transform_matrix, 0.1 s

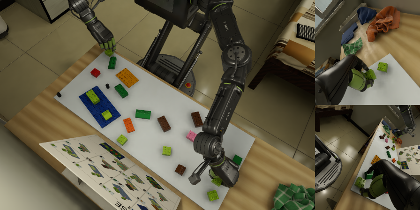R 331 -120 61, 1 0 -100, 3 100 0, 32, tips 15 14 124, 15 79 126, 7 43 74, -10 40 66, -22 39 59. L 565 606 61, 0 -1 -100, 3 -100 1, 15, tips 15 -25 124, 15 -67 125, 6 -45 63, -10 -43 56, -22 -42 51. Base. Camera 808 480 877, -39 -25 -89, -58 81 3
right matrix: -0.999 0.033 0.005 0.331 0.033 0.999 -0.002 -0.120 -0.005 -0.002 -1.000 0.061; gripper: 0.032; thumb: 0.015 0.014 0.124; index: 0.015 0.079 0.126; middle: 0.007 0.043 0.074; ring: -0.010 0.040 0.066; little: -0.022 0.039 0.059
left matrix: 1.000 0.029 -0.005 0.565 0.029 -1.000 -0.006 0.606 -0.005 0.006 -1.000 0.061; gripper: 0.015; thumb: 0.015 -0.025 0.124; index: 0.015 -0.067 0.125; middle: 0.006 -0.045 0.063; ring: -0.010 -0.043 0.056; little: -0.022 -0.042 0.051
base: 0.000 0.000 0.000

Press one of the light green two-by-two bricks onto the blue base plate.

right ring: -0.010 0.040 0.065; little: -0.021 0.039 0.059
left matrix: 1.000 -0.006 -0.006 0.564 -0.006 -1.000 -0.007 0.559 -0.006 0.007 -1.000 0.082; gripper: 0.000; thumb: 0.016 -0.040 0.121; index: 0.017 -0.053 0.121; ring: -0.011 -0.044 0.055
